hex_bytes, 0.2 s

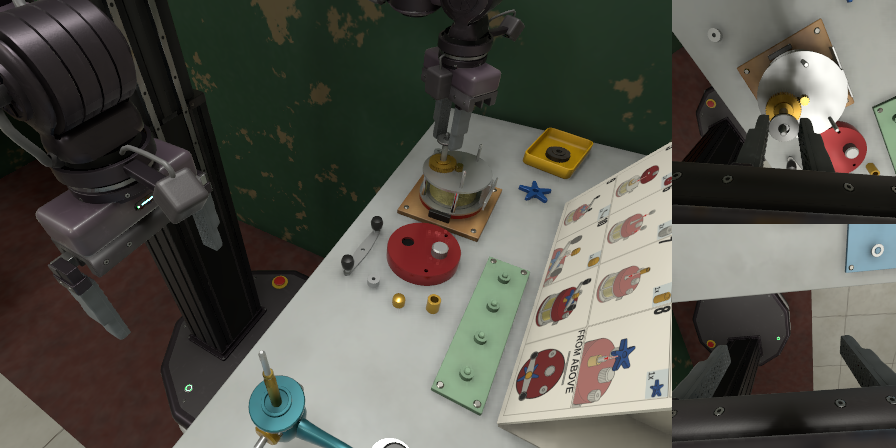R -172 311 251, 0 100 0, -51 0 -86, 110. L 164 360 560, 1 100 0, 43 0 -90, 29. Base. Camera 489, -2 70 72, 100 3 0

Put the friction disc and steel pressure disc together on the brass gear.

8008008008008008000008048088227FE7F0BAEFFF800800800
